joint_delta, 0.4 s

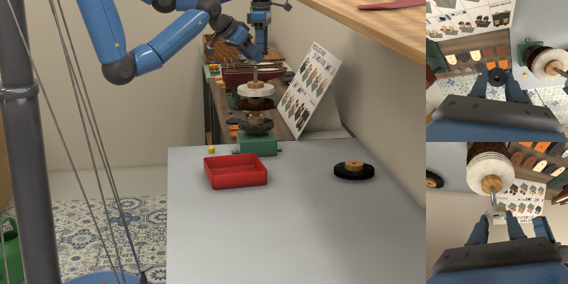R joints -14 7 114 0 -76 0, 596 -85 314, 68 17 -71, -24 97 0, 40. L joints -13 49 56 0 -106 160, 680 76 312, 0 0 -100, -54 -84 0, 38. Torso joints 831. Base. Camera -56 -1913 682, 25 91 -32, 96 -28 -4

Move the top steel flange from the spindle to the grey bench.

R482395571489537512461 L500500501500499500490 B500500500
